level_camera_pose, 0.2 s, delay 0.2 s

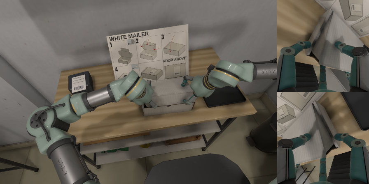R 187 580 410, -26 90 35, 47 44 -77, 70, tips 0 -43 146, 37 22 146, -37 22 147. L -9 579 393, 18 90 40, 32 -44 84, 70, tips 0 43 147, 37 -21 146, -37 -22 146. Base. Camera 695, -7 80 59, 100 8 0
R547645353474590535547544423070t500500500i500500500m500500500 L498645348518590540532456584070t500500500i500500500m500500500 B500500500

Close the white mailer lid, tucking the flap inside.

R547646349491597524553525419066t500504500m503498500 L499646345503597525538475589068t500498499i500501500m501502500
